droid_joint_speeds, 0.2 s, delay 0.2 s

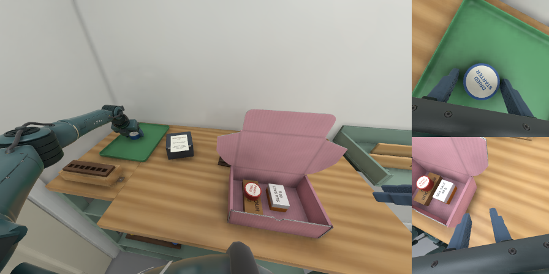R joints -18 65 41 128 -89 83 -12, 378 -356 175, 49 37 -79, 60 -80 0, 33. L joints 79 48 -91 40 -91 51 8, 649 533 22, 45 11 -88, 26 -97 1, 73. Torso joints 350. Base. Camera 115 18 473, 79 16 -60, 20 -98 0

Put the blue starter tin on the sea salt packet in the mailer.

[0.00, 0.00, 0.00, 0.00, 0.00, 0.00, 0.00, 0.70, 0.00, 0.00, 0.00, 0.00, 0.00, 0.00, 0.00, 0.39, 0.000, 0.000, 0.000, 0.00]
